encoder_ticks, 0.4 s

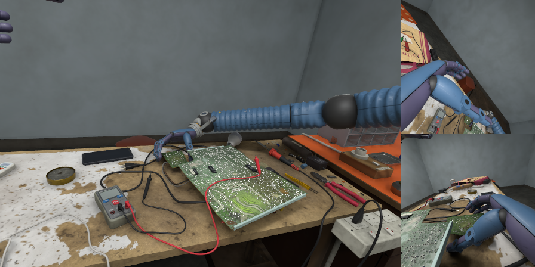R joints 61 40 -69 49 -31 66 138, 852 -311 774, -34 76 -55, 82 53 22, 98, tips 17 -15 143, 23 98 142, 6 98 142, -10 99 137. L joints 50 17 -15 92 67 -63 73, 874 72 1174, 1 -100 -8, -97 -3 25, 116, tips 15 27 139, 23 -111 142, 6 -111 142, -11 -111 137. Torso joints 369. Camera 501 265 1152, 39 -84 -37, -89 -45 10
2740,2502,1258,2608,1700,2796,3621,98,17,-15,143,23,98,142,6,98,142,-10,99,137,2617,2245,1879,3092,2816,1330,2880,116,15,27,139,23,-111,142,6,-111,142,-11,-111,137,369

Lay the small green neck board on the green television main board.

2738,2501,1259,2608,1701,2795,3617,71,15,-2,142,23,82,142,6,82,142,-10,82,137,2617,2244,1879,3091,2816,1330,2879,116,15,27,139,23,-111,142,6,-111,142,-11,-111,137,369
